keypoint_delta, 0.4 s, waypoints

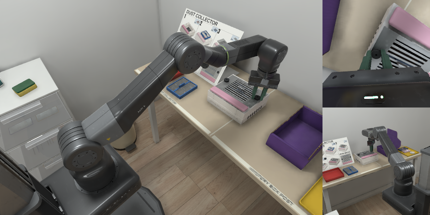R 379 670 686, -1 100 0, -94 0 33, 24. Camera 765, -5 72 70, 100 7 0

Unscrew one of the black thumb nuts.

R500500500489500514512500486
